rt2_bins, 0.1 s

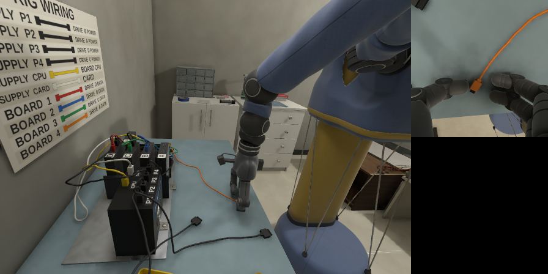R 335 -735 812, 1 -2 -100, -99 14 -1, 34, tips 0 -29 159, 15 28 160, -15 27 160. Base. Camera 787 -902 1231, -91 9 -41, 7 100 7

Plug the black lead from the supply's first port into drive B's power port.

0 128 128 133 128 128 128 198 128 128 128 128 128 128 128 128 128 128 128 128
